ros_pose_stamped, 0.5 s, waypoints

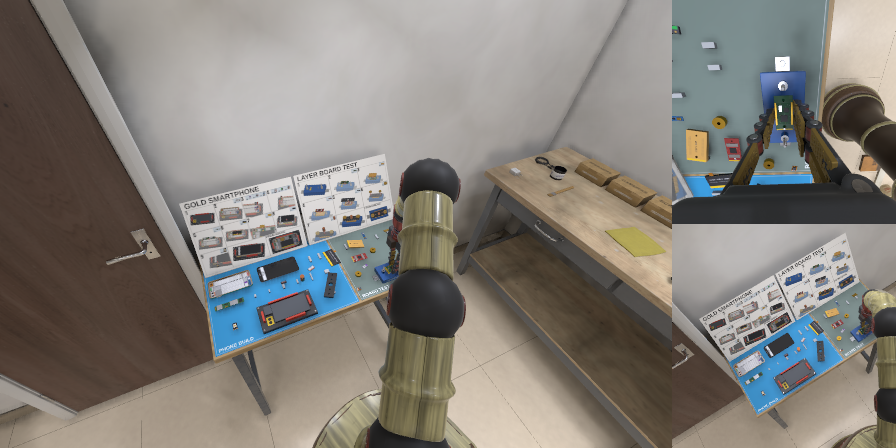R 455 -526 48, 1 0 -100, -96 29 0, 29. Camera 39 130 992, 54 -47 -70, -65 -76 0
pose: {position: {x: 0.4553, y: -0.5260, z: 0.0476}, orientation: {x: -0.596, y: 0.803, z: 0.000, w: 0.003}}
gripper: {position: 0.0294}

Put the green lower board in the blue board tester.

pose: {position: {x: 0.4555, y: -0.5262, z: 0.0413}, orientation: {x: -0.596, y: 0.803, z: -0.003, w: 0.004}}
gripper: {position: 0.0247}
